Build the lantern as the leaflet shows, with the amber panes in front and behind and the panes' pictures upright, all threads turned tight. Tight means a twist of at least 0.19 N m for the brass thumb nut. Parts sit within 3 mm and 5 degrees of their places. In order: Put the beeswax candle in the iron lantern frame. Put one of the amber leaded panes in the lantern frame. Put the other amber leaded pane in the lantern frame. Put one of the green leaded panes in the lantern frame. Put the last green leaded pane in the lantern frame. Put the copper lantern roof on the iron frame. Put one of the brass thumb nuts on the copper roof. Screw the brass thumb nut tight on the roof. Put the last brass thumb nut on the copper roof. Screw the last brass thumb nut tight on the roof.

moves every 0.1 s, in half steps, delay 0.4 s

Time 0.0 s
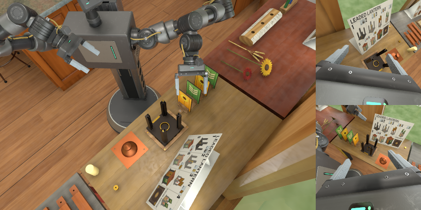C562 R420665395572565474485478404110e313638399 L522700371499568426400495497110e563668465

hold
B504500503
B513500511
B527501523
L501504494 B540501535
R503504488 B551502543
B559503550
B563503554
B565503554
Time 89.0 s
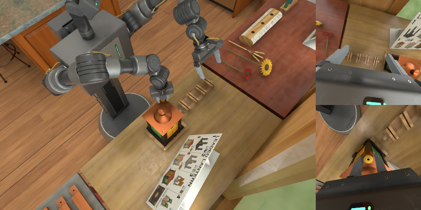C562 R488738385500600500595500530034e433638365 L548701403535588468429503430110e524637486

R500500498
hold
hold
hold
hold
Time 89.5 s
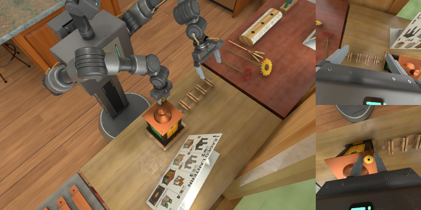C562 R488738385500600500572500570034e432636368 L548701403535588468429503430110e524637486

R500498502
R502496502498500500465
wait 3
R500500502500508500500
R500500502500544498500
R500500502500586498500
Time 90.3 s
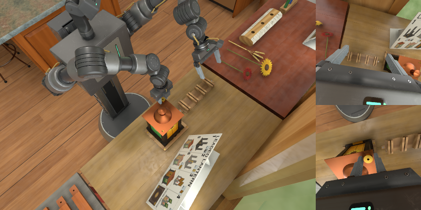C562 R488738386500600499572501569026e432636369 L548701403535588468429503430110e524637486

R500500502500614500500
R500500502502622498500
R500500502502622498500
R500500502502624498500
R500500502500624500500
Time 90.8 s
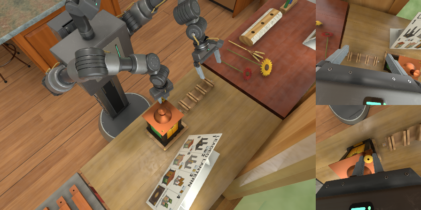C562 R488738386500600499587501549025e433637367 L548701403535588468429503430110e524637486

R500500502500624500500
R500500502500624498500
R500500502500622498500
R500500502500622498500
R500500502500622498500
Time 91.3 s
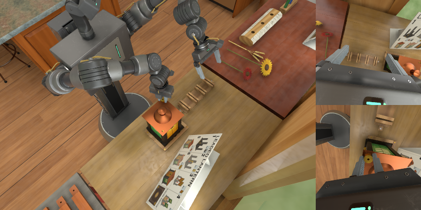C562 R488738386499600499589500454025e435642361 L548701403535588468429503430110e524637486

R500500502500624498500e506524483
R500500502500622500500
R500500502500620500500e504512493
R500500502502620500500e502508492
R500500502500622500500e498498498
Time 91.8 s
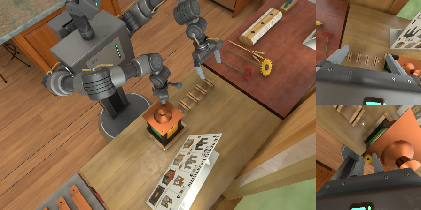C562 R488738386499600500509500400025e437649355 L548701403535588468429503430110e524637486

R500500502500622500500e498502498
R500500502500624498500e499504496
R500500502500622498500e499502496
R500500502500622498500e501502496
R500500502500622498500e498496500
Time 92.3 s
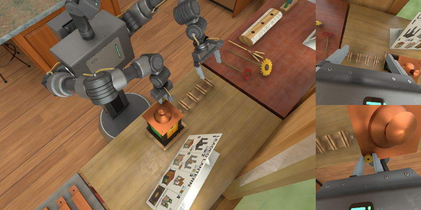C562 R488738386499600500422500438025e437652354 L548701403535588468429503430110e524637486

R500500502500622498500e498502498
R500500502500622498500e498498500
R500500502500622498500e500502498
R500500502500622498500e500496502
R500500502500622498500
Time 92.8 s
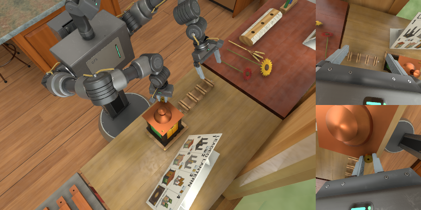C562 R488738386500600500406500533025e437652353 L548701403535588468429503430110e524637486

R500500502500614498510
R500500502500578500509
hold
R500500502500508500500e498498500
R500500500500494498500e496494499
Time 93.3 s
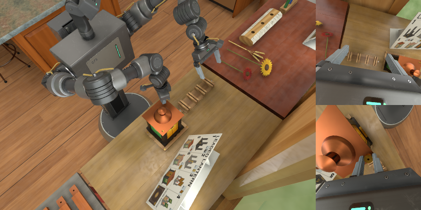C562 R488738386500600500476500597025e437652353 L548701403535588468429503430110e524637486

R500500498500454500500e493486503
R500500498500412500500
R500500500500384500500
R500500502500376500500e491476512
R500498500500374500500
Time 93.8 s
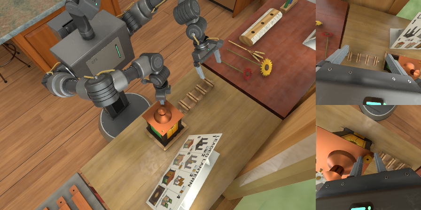C562 R488738386500600500510500600034e438654352 L548701403535588468429503430110e524637486

R500498500500376500500
R498500500500376500500e490472518
R498500500500376500500
R498498500500374500500
R500498500500376500500
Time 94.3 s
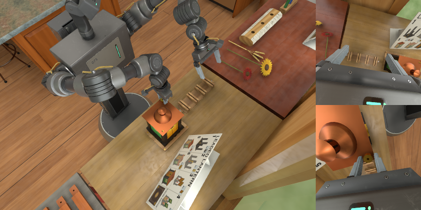C562 R488738386500600500430500572034e436649355 L548701403535588468429503430110e524637486

R500500500500376500500e492474527
R500500500500376500500
R500500500500374500500
R500500502500374498500
R500500500500374498500e498490510
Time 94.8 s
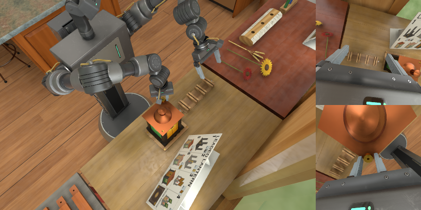C562 R488738386500600501402500479034e435643359 L548701403535588468429503430110e524637486

R498498500500376500500e500498500
R500498498500374500500e503504497
R500500500500376500500
R500500500500374500500e500500500
R498500500500374500500e500500502
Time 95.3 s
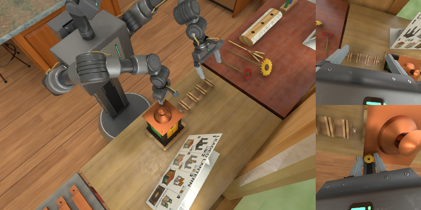C562 R488738386500600500467500406034e433638365 L548701403535588468429503430110e524637486

R500500500500374500500e501502496
R500500500500376500500e500500500
R500500500500374500500e500500498
R500500500500376500500e498502498
R500500500500374500500e498502498
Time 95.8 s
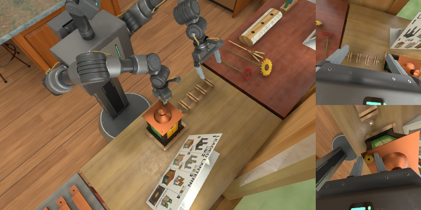C562 R488738386499600500564500423034e433638365 L548701403535588468429503430110e524637486

R500500500500374500500e498498502
R500500500500374500500
R500498500500382500500
R498498500500420500500
hold
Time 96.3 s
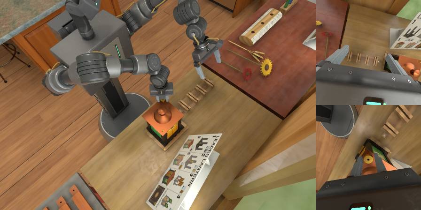C562 R488738386500600500599500513034e433639365 L548701403535588468429503430110e524637486

hold
hold
hold
R500500500500500500466
hold
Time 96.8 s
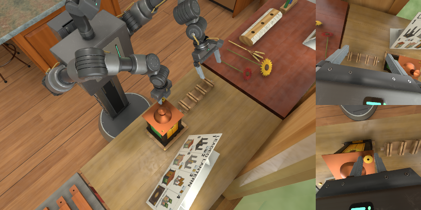C562 R488738386500600500562500578034e432636368 L548701403535588468429503430110e524637486

hold
hold
hold
hold
R500500500500508500500
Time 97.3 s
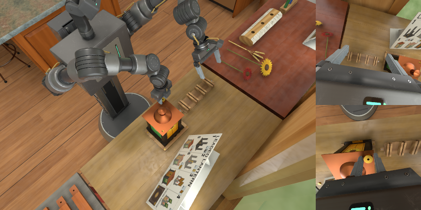C562 R488738386500600500562500578026e432636368 L548701403535588468429503430110e524637486

R500500500500546500500
R500500500500588500500
R500500500500616500500
R500500500500624500500
R498500500500626500500
R498500500500626500500
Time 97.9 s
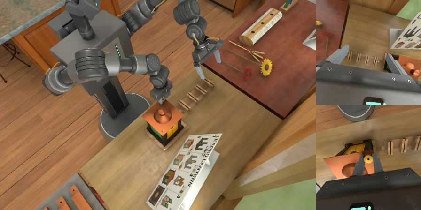C562 R488738386500600500575500566025e433637367 L548701403535588468429503430110e524637486

R498500500500626500500
R498500500500624500500
R498500500500624500500
R498500500500624500500
R498500500500624500500e506522481
